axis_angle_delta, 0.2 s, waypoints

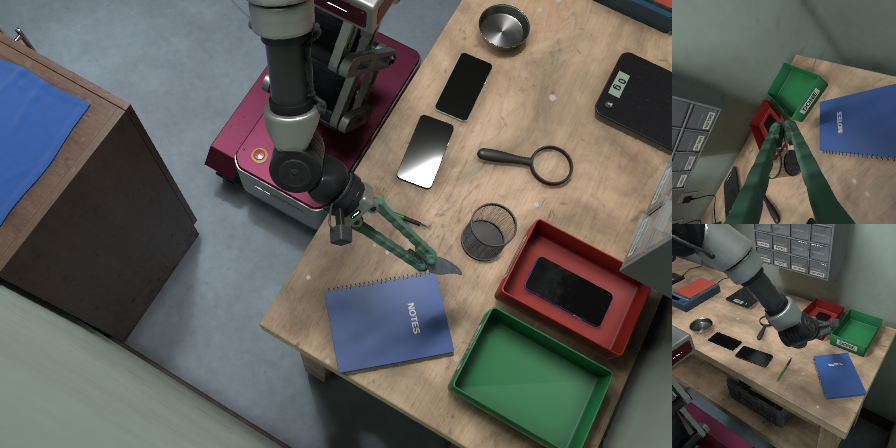R 523 473 205, -3 84 -55, 68 -38 -62, 0. Camera 840 489 1180, -29 -16 -94, -50 86 1

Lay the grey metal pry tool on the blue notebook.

position: 2.5 -1.0 -1.7; rotation: 0.39 0.66 -0.64 9.3
